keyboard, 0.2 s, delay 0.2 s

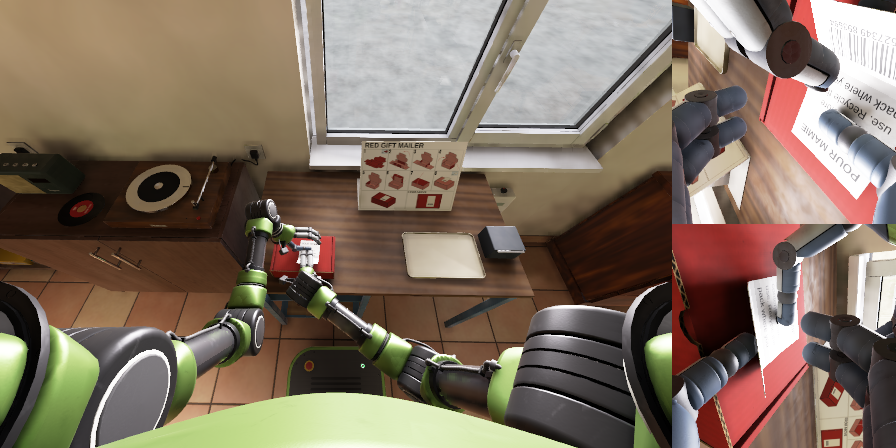R -101 810 359, -8 49 87, 2 -87 49, 29, tips 0 -26 145, 12 20 147, -12 20 147. L -87 809 420, 82 58 -2, -57 81 -14, 48, tips 0 33 145, 12 -33 147, -12 -33 146. Base. Head 0 58. Camera 917, 0 85 53, 100 0 0

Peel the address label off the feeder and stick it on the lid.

R> a1 r2 s9 k1 q1 z2 thumb 0 3 1 L> z27 thumb 0 1 0
